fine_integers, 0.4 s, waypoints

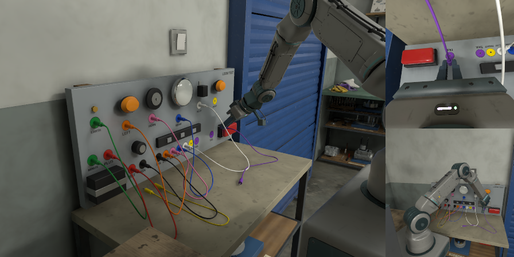R 712 -243 136, 70 10 -71, -14 99 0, 11. Base. Camera 8 620 453, 69 -67 -29, -69 -72 0
71194,-24285,13633,-1594,23503,706,1099,0,0,0

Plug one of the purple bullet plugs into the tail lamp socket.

72924,-24063,9755,-1598,23506,710,0,18,0,3
